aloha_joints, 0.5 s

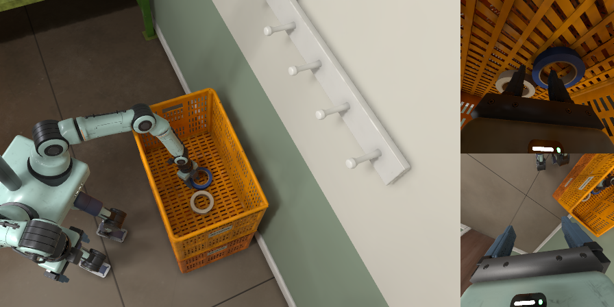R joints -88 12 -73 62 -11 110 10, 286 -174 1182, 0 0 -100, 0 100 0, 94. L joints 41 72 9 72 -21 8 -43, 363 394 433, 26 -8 -96, 29 96 0, 46. Torso joints 246. Camera 664 -239 2237, -9 42 -90, 94 35 6
[0.724, 1.257, 0.157, 1.255, -0.367, 0.145, -0.744, 0.49, -1.529, 0.204, -1.271, 1.080, -0.196, 1.918, 0.167, 1.00, 0.246]

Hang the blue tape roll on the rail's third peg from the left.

[0.723, 1.310, 0.166, 1.184, -0.370, 0.165, -0.752, 0.49, -1.529, 0.203, -1.271, 1.080, -0.196, 1.918, 0.167, 1.00, 0.246]
